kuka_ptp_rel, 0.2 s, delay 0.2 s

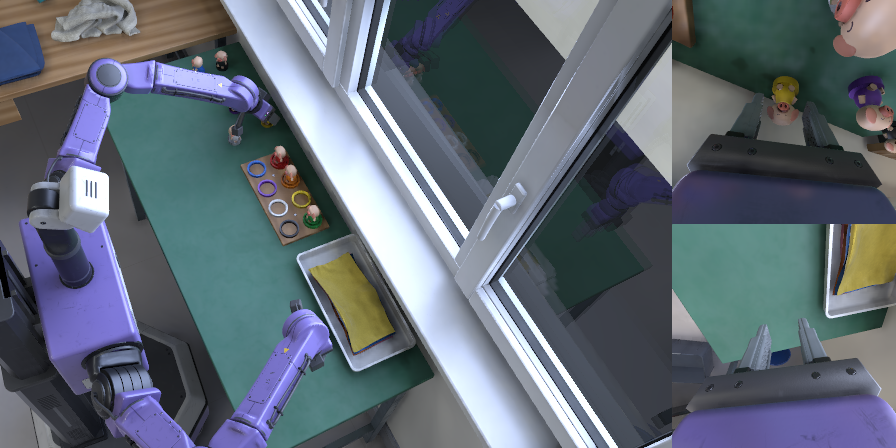R joints 150 61 39 115 83 93 -82, 469 -289 872, 14 2 -99, 99 10 14, 40. L joints 127 56 36 84 -78 -60 73, 637 468 786, 45 24 -86, -48 88 -1, 56. Torso joints 556. Base. Camera 167 -734 2410, 28 42 -86, 92 -38 11

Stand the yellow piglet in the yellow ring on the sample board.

L: GRIP(51.6)
